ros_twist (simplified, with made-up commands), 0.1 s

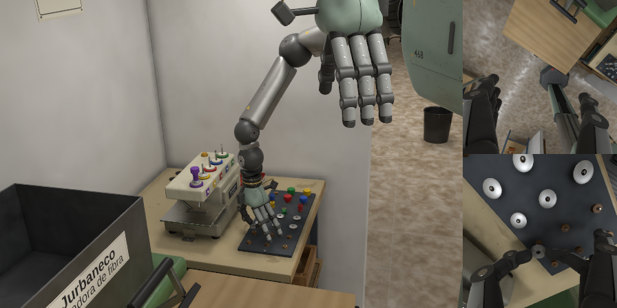R 453 -390 28, 0 0 -100, -51 86 0, 18, tips 0 -21 129, 23 90 139, 0 15 131, -23 90 139. L 443 301 623, 0 0 -100, 0 -100 0, 126, tips 0 76 145, 23 -74 147, 0 -74 147, -23 -74 147. Base. Camera 678 895 803, -12 -92 -37, -99 16 -7

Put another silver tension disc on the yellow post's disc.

right_twist: {linear: {x: 0.021, y: -0.012, z: 0.189}, angular: {x: 0.00, y: -0.01, z: 0.26}}
right_gripper: {position: 0.003}
right_thumb: {thumb_x: 0.000, thumb_y: 0.000, thumb_z: 0.000}
right_index: {index_x: 0.000, index_y: 0.000, index_z: 0.000}
right_middle: {middle_x: 0.000, middle_y: 0.000, middle_z: 0.000}
right_ring: {ring_x: 0.000, ring_y: 0.000, ring_z: 0.000}
left_twist: {linear: {x: 0.000, y: 0.000, z: 0.000}, angular: {x: 0.00, y: 0.00, z: 0.00}}
left_gripper: {position: 0.126}
left_thumb: {thumb_x: 0.000, thumb_y: 0.000, thumb_z: 0.000}
left_index: {index_x: 0.000, index_y: 0.000, index_z: 0.000}
left_middle: {middle_x: 0.000, middle_y: 0.000, middle_z: 0.000}
left_ring: {ring_x: 0.000, ring_y: 0.000, ring_z: 0.000}
cmd_vel: {linear: {x: 0.000, y: 0.000}, angular: {z: 0.00}}
